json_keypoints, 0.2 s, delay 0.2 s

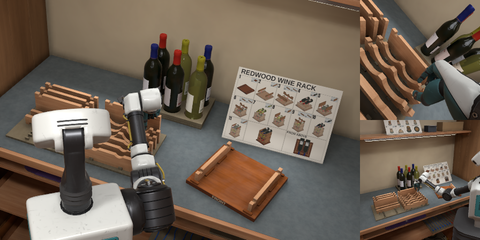R 667 -374 120, 3 0 -100, 94 -34 2, 11, tips 15 28 124, 15 65 126, 6 44 74, -10 40 66, -21 39 59. Base. Camera -701 103 1262, 72 -33 -61, -34 -93 10
{"arm": {"points": [664.1, -374.7, 239.6, 652.6, -369.1, 119.3, 682.1, -379.8, 120.0], "thumb": [14.8, 28.1, 124.5], "index": [15.3, 65.3, 125.6], "middle": [6.2, 43.6, 74.0], "ring": [-10.0, 39.9, 66.0], "little": [-21.4, 39.2, 59.2]}, "base": [0.0, 0.0, 0.000]}

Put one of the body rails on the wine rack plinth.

{"arm": {"points": [682.6, -294.5, 227.9, 674.7, -288.6, 107.2, 700.0, -307.0, 108.8], "thumb": [15.1, 28.0, 124.5], "index": [15.2, 65.0, 125.6], "middle": [5.8, 43.3, 73.6], "ring": [-10.0, 40.0, 65.9], "little": [-21.2, 39.2, 59.2]}, "base": [0.0, 0.1, 0.000]}
